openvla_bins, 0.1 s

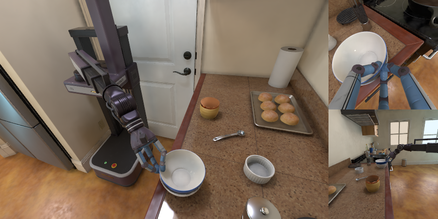R -18 199 506, 50 86 -8, -83 50 26, 2, tips 0 -11 147, 1 2 144, -10 8 143. Camera 1477, -8 -79 -61

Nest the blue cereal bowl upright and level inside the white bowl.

128 127 127 126 129 127 0 127 116 137 133 136 134 126 135 131
